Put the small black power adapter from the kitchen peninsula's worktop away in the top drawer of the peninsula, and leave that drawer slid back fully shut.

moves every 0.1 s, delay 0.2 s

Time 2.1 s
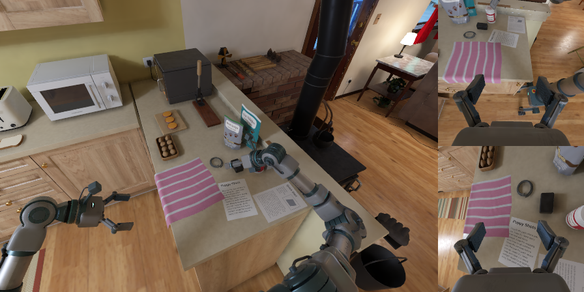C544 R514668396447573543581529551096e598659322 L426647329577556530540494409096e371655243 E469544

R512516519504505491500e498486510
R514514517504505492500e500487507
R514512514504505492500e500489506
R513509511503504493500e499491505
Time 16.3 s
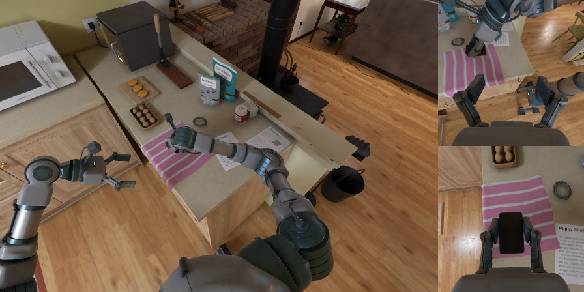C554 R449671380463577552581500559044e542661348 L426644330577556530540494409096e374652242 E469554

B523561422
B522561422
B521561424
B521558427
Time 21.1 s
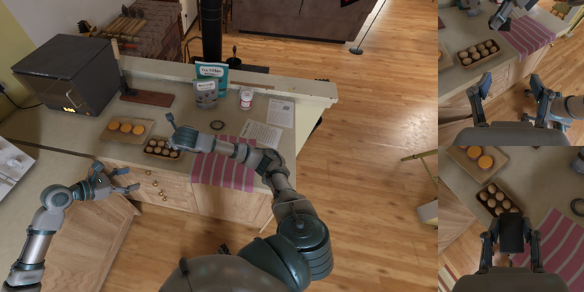C554 R450671380463577552581500559044e544661346 L415670335563553557568497427075e372663230 E469554

L483547515502483500495
L485547517502484500500
L488547518502485500497
L490547520502485500500e520519508
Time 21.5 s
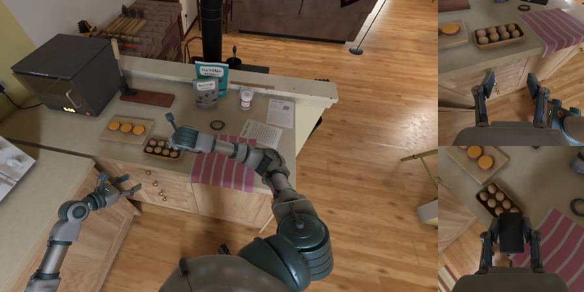C554 R450671381463577552581500559044e544661346 L407691342547551572584499446064e377672223 E469554

L492545522502486500497e521518513
L494543522502487500500e524518517
L495539521502488501500
L496530516501491501500
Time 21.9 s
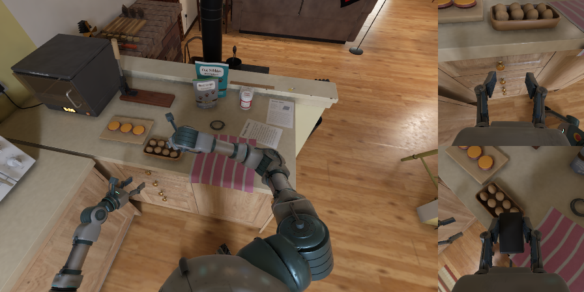C554 R450671381463577552581500558044e544660346 L401712351531548582594499465058e386680226 E469554

L498521511500493500500
L500510506
L501501501500499500497
L500498499
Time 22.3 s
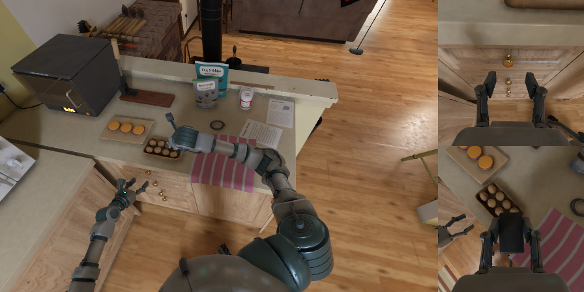C554 R450671380463577552581500559044e544661345 L399725358521547586597500477058e394686231 E469554

hold
hold
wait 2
L501497499
L501496498
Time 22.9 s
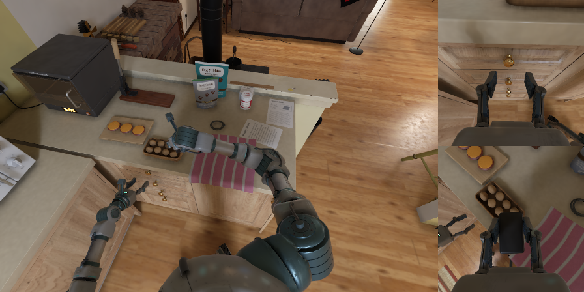C554 R450671380463577552581500559044e544661345 L399725358521547586597500477055e395686232 E469554

L501496498
hold
hold
L501503507501499501500
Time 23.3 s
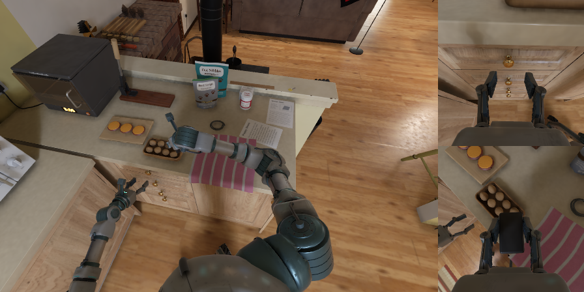C554 R450671381463577552581500559044e544661346 L399725358521547586597500477055e395686232 E469554

L502509516
L503513522500499500500
L503514524500498500500
L504511522
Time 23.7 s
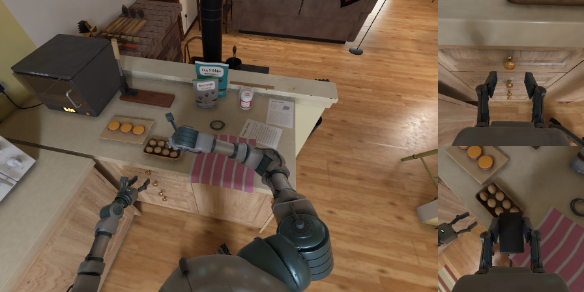C554 R450671381463577552581500558044e544661346 L400728363520547586597500478055e397686236 E469554

L504509518
L504507515
L503506513500500501460
L502502508500500501460
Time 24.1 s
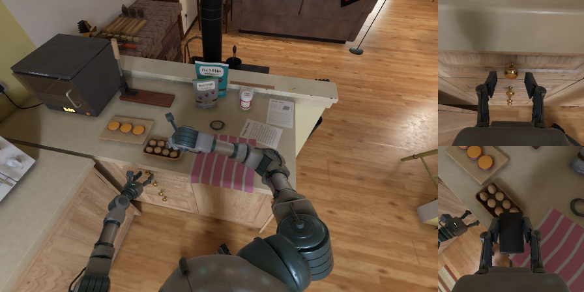C554 R450671380463577552581500558044e544661345 L401734372519546587598500479055e403684248 E469554

L502500502499499500460
L500498499500499500460
L500498498500500500490
L500498498500500500490
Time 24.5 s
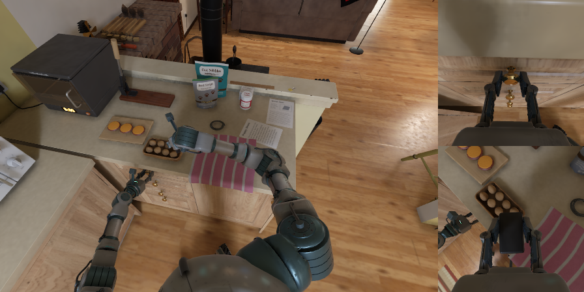C554 R450671380463577552581500559044e544661345 L402736376518547586598500479034e406683254 E469554

L500498498500500500490
hold
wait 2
L498498490
L496498480
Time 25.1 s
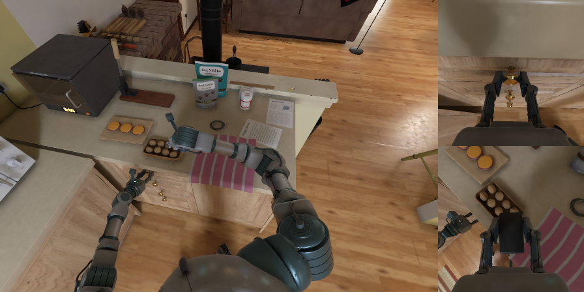C554 R450671380463577552581500559044e544661345 L401736376518547587598500479034e406683254 E469554

L493497468
L491497457e479508460
L490497451e479506456
L490497451e483504456
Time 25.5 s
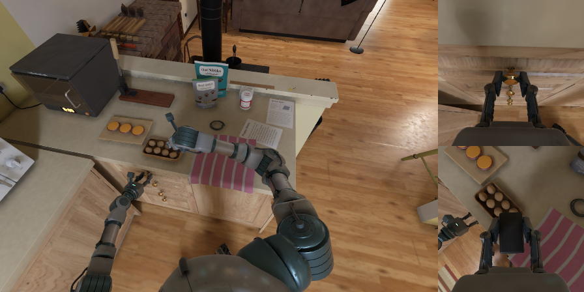C555 R450672380463577552581500559044e543660344 L400736368518547587598501479034e402685244 E469554

L490497452e485501456
L490497453e485498458
L489497452e486495458
L489497452e487491459
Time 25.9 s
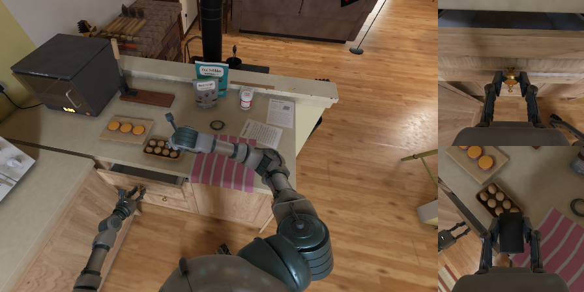C554 R450671380463577552581500559044e544661345 L396736348518547587598501479034e395688224 E469554

L489497452e487488461
L490497453e488487463
L491497458
L492497464
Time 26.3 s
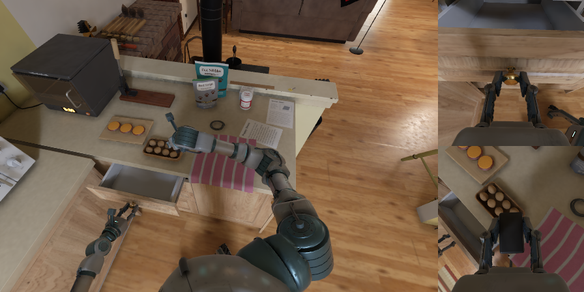C554 R450671380463577552581500559044e544661345 L392736328518547587598501479034e389684204 E469554

L494497472
L495497479
L497497489
hold
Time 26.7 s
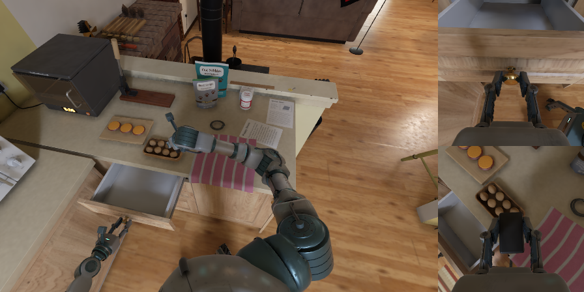C554 R450671381463577552581500559044e544661346 L389736312518547587598501479034e387679191 E469554

hold
R490501489500495500500
R479504479500489500500
R471507471500485500500
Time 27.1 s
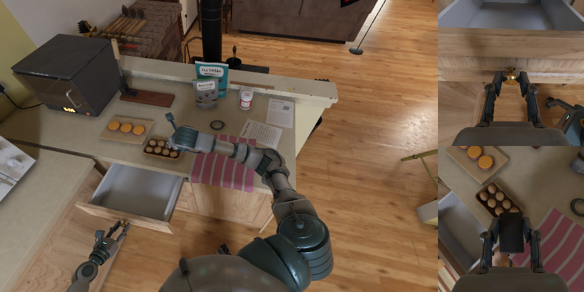C554 R450671381463577552581500559044e544661346 L388736310518547586598501479034e386679189 E469554

R465508466500483500500
R463509464500482501500
R463509464500481501500
R463511464500481500500
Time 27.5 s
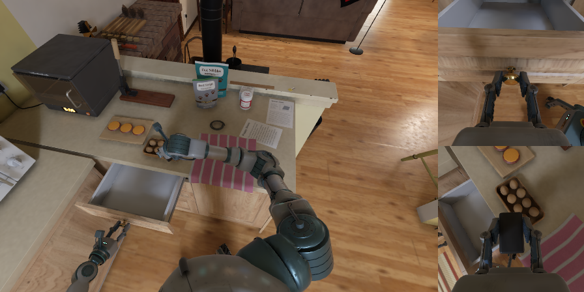C554 R438675369453577543567500574044e537663344 L388736310518547586598501479034e386679189 E469554

R463515465500481500500
R465524468500483501500
R469532473500486501500
R475540481500489501500
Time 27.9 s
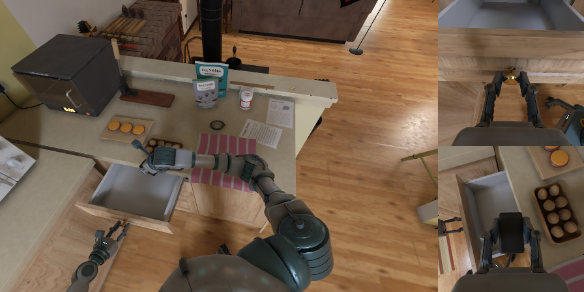C554 R421681354443577528543499590044e527665342 L388736310518547586598501479034e386679189 E469554

R480547488500493500500
R486550494500496500500
R491552498
R493552502
